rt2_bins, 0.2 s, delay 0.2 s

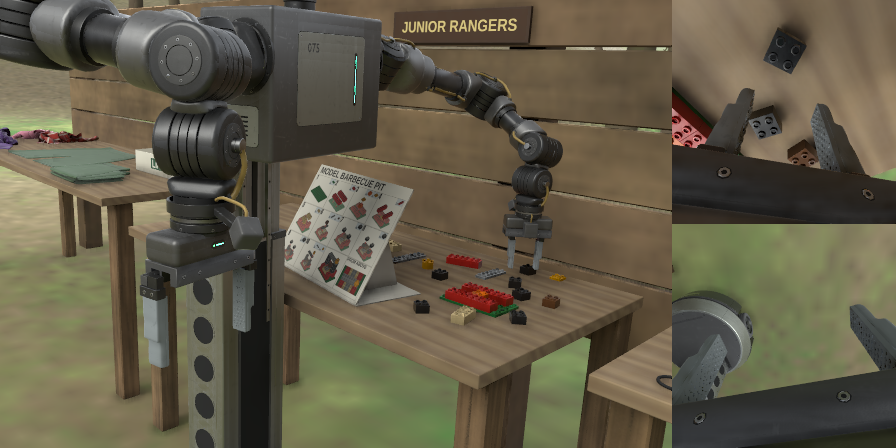R 397 -595 253, 0 0 -100, 0 -100 0, 110. L 364 523 73, 0 0 -100, 85 53 0, 52. Base. Camera 896 -1068 541, -56 80 -23, 82 58 3

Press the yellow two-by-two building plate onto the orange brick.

0 128 128 128 128 128 128 0 139 164 128 128 128 171 135 128 128 128
